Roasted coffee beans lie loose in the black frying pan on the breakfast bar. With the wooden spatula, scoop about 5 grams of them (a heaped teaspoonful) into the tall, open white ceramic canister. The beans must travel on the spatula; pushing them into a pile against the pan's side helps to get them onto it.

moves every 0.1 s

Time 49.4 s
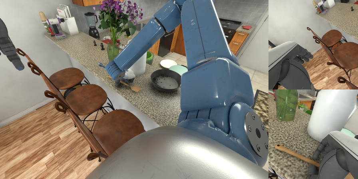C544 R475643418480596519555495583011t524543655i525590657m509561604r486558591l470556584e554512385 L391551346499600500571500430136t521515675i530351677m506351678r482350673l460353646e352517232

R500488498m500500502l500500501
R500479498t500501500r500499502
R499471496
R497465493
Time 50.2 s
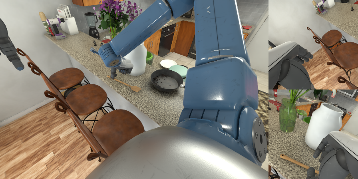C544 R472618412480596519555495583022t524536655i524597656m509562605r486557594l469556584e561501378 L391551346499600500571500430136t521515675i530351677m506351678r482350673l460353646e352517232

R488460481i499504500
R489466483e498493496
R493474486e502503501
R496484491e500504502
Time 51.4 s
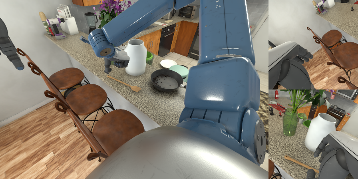C544 R467603405480596519555495583026t523533655i523599657m509562605r486557594l469556584e563496375 L391550346499600500571500430136t521515675i530351677m506351678r482350673l460353646e352517232

hold
hold
hold
hold
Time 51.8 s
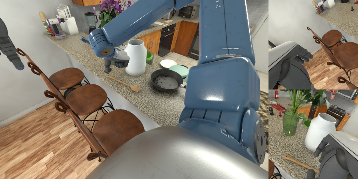C544 R467603405480596519555495583026t523533655i523599657m509562605r486557594l469556584e563496375 L391550346499600500571500430136t521515675i530351677m506351678r482350673l460353646e352517232

done
